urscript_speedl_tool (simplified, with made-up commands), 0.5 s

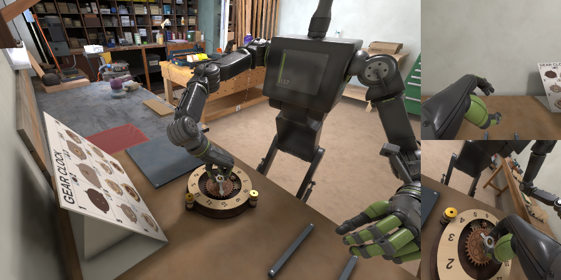R 38 450 466, 4 100 -7, 96 -2 27, 12, tips 15 29 125, 15 66 125, 7 46 63, -10 43 56, -22 42 51. L 255 333 201, -81 58 -7, 35 58 74, 50, tips 15 -15 124, 23 -79 126, 6 -79 125, -10 -41 66, -21 -39 59. Base. Camera 1362, 1 54 84, 100 -2 0

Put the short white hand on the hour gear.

right: speedl(in_tool([0.002, -0.001, 0.009, -0.03, -0.09, 0.00]), a=5)
right: rq_move(255)
right: set_thumb([0.000, 0.000, 0.000])
right: set_index([0.000, 0.000, 0.000])
right: set_middle([0.000, 0.000, 0.000])
right: set_ring([0.000, 0.000, 0.000])
right: set_little([0.000, 0.000, 0.000])
left: speedl(in_tool([0.000, 0.000, 0.000, 0.00, 0.00, 0.00]), a=5)
left: rq_move(123)
left: set_thumb([0.000, 0.000, 0.000])
left: set_index([0.000, 0.000, 0.000])
left: set_middle([0.000, 0.000, 0.000])
left: set_ring([0.000, 0.000, 0.000])
left: set_little([0.000, 0.000, 0.000])
set_base([0.000, 0.000, 0.000])
